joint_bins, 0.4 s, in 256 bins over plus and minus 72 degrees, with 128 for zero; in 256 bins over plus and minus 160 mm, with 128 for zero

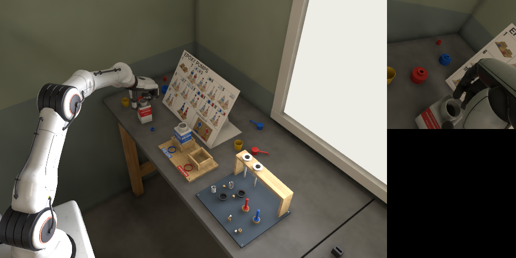R joints -49 46 71 -34 32 31, 607 593 920, 2 2 -100, 87 50 3, 30, tips 23 31 156, 23 102 157, 9 62 105, -14 57 93, -30 56 84. Torso joints 525. Base. Camera 241 -658 1942, 33 65 -68, 89 -46 -1

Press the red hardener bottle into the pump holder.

128 128 128 128 128 128 38 129 132 127 129 123 128 128 128 128 128 128 128 128 128 128 128 128 128 128
